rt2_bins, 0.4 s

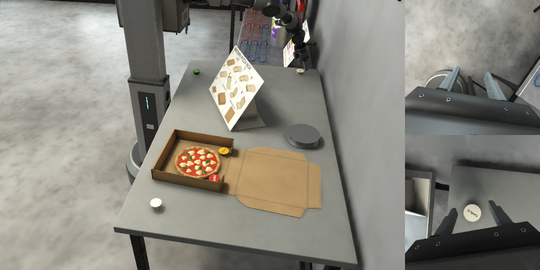R 341 -856 57, 14 -31 -94, -91 -41 0, 72. L 472 -12 144, 31 15 -94, 44 -90 0, 57. Base. Camera -1668 -720 1022, 76 20 -62, 25 -97 0

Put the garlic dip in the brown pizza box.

0 128 139 99 126 129 128 89 128 128 128 128 128 128 123 128 128 128
